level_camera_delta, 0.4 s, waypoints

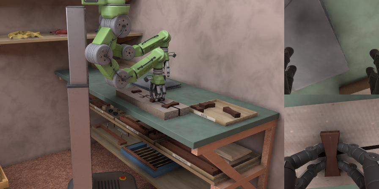R 96 543 1700, 0 100 0, -52 0 86, 19, tips 18 -19 146, 18 17 146, -18 18 147, -18 -17 147. L 156 477 2092, 0 100 0, 17 0 -99, 126, tips 18 74 147, 18 -74 147, -18 -74 147, -18 74 147. Base. Camera 1425, 0 29 96, 100 -1 0

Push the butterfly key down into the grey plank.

R500504500500500500485t500508497i500489496m500488495r500513495 L500500500 B500500500
